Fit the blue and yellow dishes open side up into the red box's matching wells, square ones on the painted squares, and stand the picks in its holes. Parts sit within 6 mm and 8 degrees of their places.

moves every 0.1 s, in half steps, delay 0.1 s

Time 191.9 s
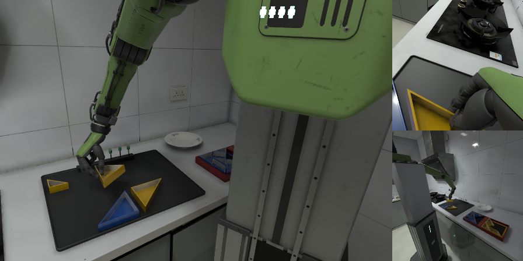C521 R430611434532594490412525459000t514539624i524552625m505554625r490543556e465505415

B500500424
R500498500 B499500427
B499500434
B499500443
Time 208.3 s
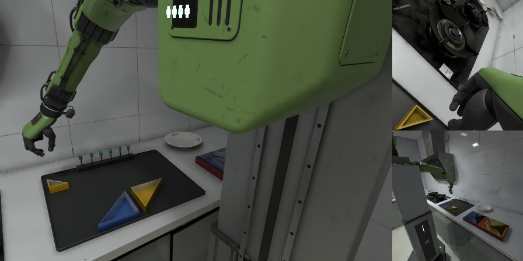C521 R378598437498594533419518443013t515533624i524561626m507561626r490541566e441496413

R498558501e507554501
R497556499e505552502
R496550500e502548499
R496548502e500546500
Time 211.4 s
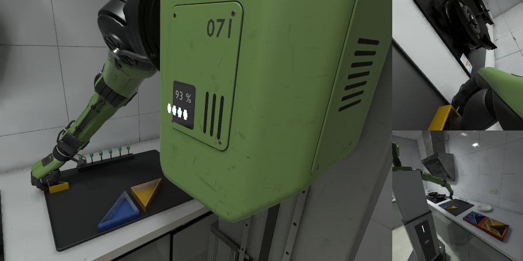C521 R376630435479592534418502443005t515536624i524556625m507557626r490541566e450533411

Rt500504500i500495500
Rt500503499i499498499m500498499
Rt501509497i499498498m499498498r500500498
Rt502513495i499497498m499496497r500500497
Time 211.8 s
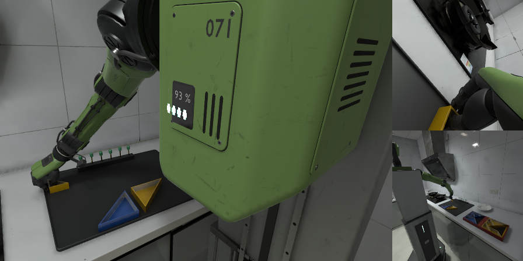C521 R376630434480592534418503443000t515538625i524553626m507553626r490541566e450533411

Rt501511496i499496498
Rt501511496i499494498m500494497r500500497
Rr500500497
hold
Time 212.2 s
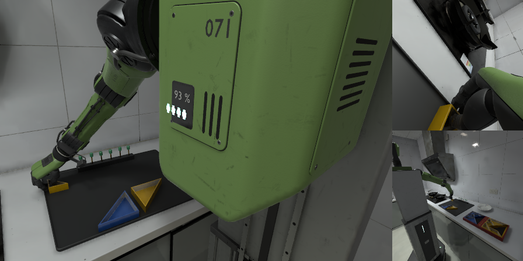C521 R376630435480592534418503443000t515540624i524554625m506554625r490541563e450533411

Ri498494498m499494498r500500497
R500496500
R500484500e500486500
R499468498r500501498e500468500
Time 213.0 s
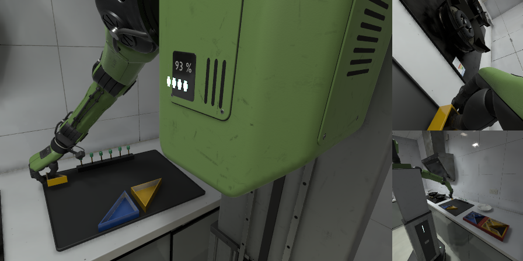C521 R376622435480592534418503443000t515539624i523553625m506553625r490542557e449524411

R504454498e500454500
R504452498e500454500
R504458498e504462498
R502472499e504476496
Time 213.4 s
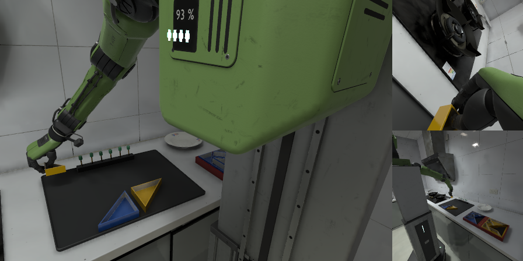C521 R376611435481592534418503443000t515539624i523553625m506553625r490542556e449514411

hold
hold
hold
hold
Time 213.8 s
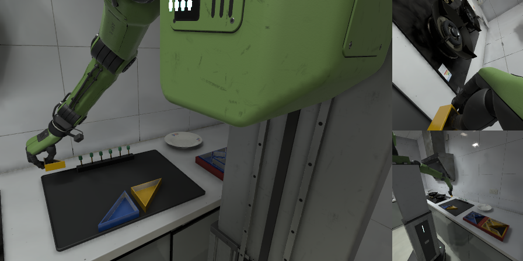C521 R376608435480592534418503443000t515539624i523553625m506553625r490542556e450511411

hold
R495502489499506503500
R488506481499512503500
R481512471497518504500
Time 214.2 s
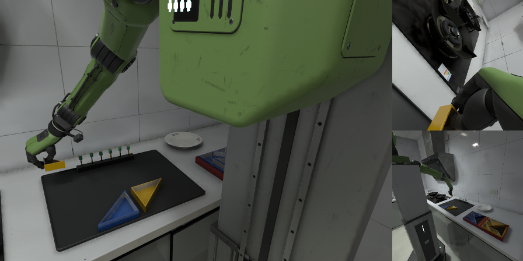C521 R375609433480592534416501446000t515539624i523553625m506553625r490542556e450512410

R477516467497522504500
R473516460498526505500
R473512455496528504500
R478510460496524504500
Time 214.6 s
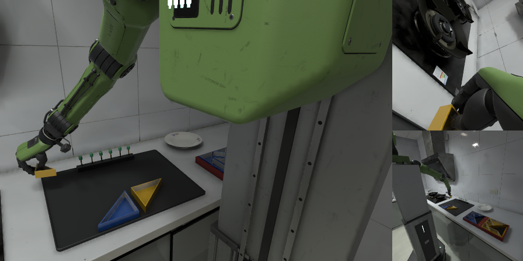C521 R371611428482592536409499458000t515539624i523553625m506553625r490542556e450515408

R482506469497518504500
R489502483499510503500
hold
hold
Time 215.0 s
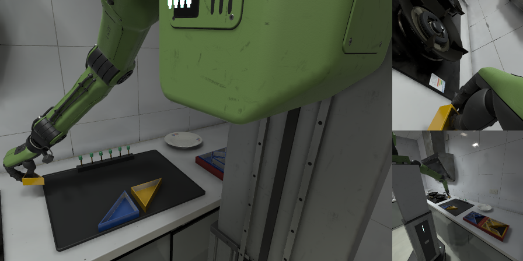C521 R368613421484592536404495471000t515539624i523553625m506553625r490542556e449518406

B499500499
B492500490
B480500475
R504498504 B472501464
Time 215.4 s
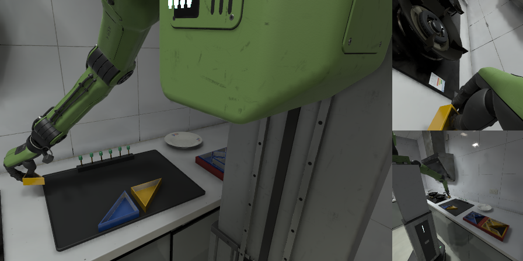C521 R369613422485592536404495471000t515539624i523553625m506553625r490542556e450518407

R509498509498500501500 B475501466
B486500481
R496498491 B490500496
R487500484 B484500503
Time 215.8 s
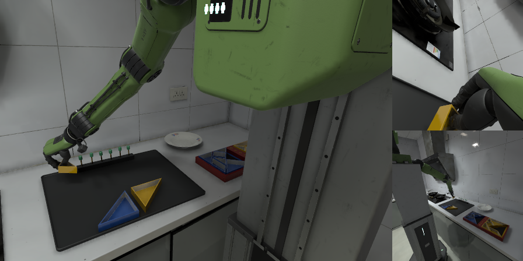C521 R387613443487592536402494480000t515539624i523553625m506553625r490542556e465518419

B472500503
B460500501
B449500499
B441500499
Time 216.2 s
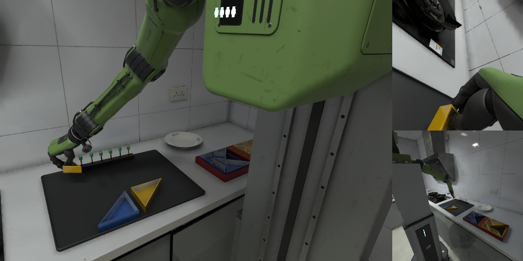C521 R391613445488592537402496479000t515539624i523553625m506553625r490542556e472517425

B436500499
B433500500
B432500500
Rt500511497m500495498r500501499 B432500501
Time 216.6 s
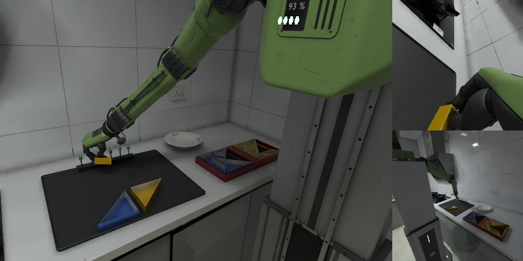C521 R416613464488592537402495479000t515539624i523553625m506553625r490542556e499518445

B435500501
B440500501
B448500501
B457500501
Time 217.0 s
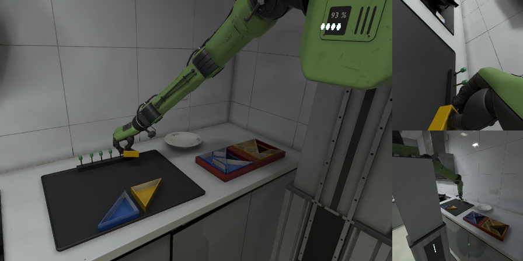C521 R435613479487592536402495479000t515539625i523553625m507553626r490543555e514518457

B467500500
B478500500
hold
B499500497
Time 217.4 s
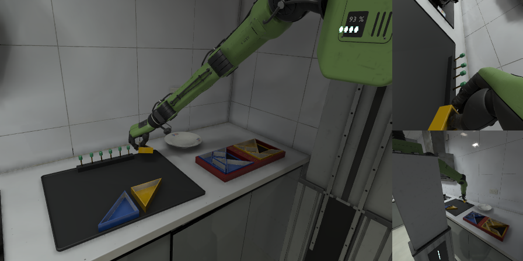C521 R447613488487592536402495479000t515539625i523553625m507553626r490543555e526518467

B501500489
B500500479
R504498504 B500500468
B500500459
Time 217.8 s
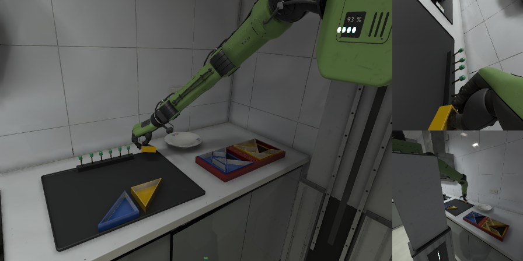C521 R451613494489592537402495483000t515539625i523553625m507553626r490543555e531517470

B500500450
B500500442
R500500500 B500500435
B500500429
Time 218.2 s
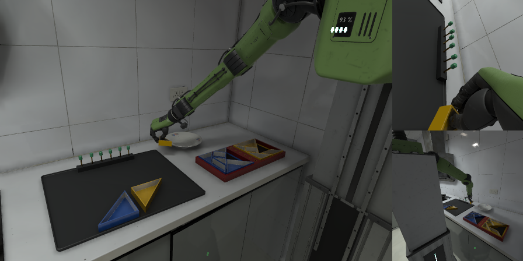C521 R467613512494592538400495495000t515539625i523553625m507553626r490543555e542517477

B499500424
B499500420
B500500418
B500500416
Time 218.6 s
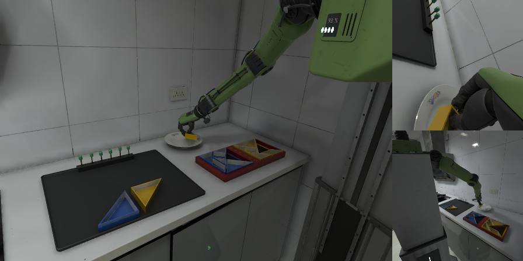C521 R505613539503592538402495520000t515539625i523553625m507553626r490543555e572517488

B500500415
R500498500 B500500416
B500500418
B500500421
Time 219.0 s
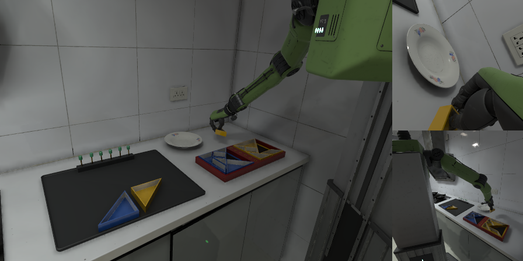C521 R541613554511592537409495540000t515539625i523553625m507553626r490543555e592517490

B500500425
B500500431
B499500438
B499500445
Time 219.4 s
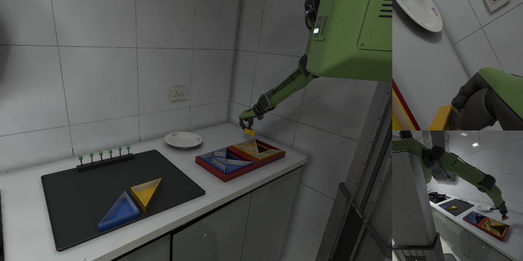C521 R581613562519592534420495559000t515539625i523553625m507553626r490543555e617517488

R497500499 B500500452
B500500461
B500500471
R496498497 B500500481
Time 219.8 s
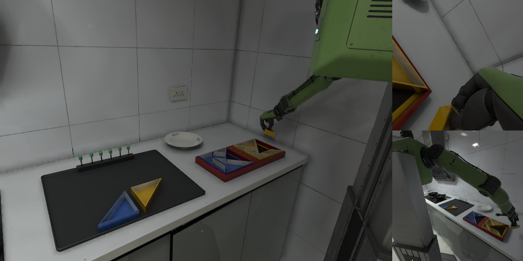C521 R610613562524592530430495571000t515539625i523553625m507553626r490543555e635518482

R496498497 B500500490
hold
hold
R497500499500508500500
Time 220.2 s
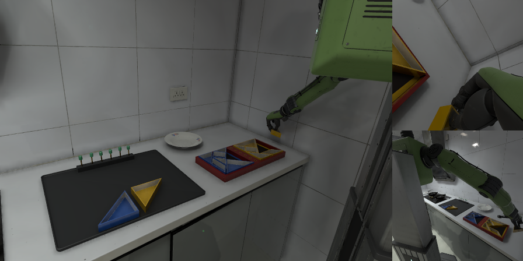C521 R614613561525592530432495573000t515539625i523553625m507553626r490543555e637517482

R496498497501516497500
R493500495501524497500
R490500489501528497500t501511496
R481502480502534499500
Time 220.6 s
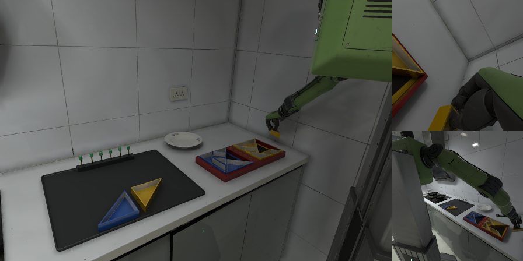C521 R613613561530592527441495581000t515539625i523553625m507553626r490543555e636518482

R476502470502540499500
R467504456502544499500
R460504444502546499500
R453504429499546498500
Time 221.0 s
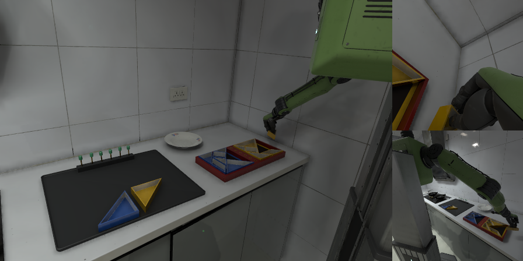C521 R609614555536591520463494593000t515539624i523553625m507553626r490543555e636521480

R450500422497546499500
R450498422497544499500
R453496429496540500500
R462496443496532500500
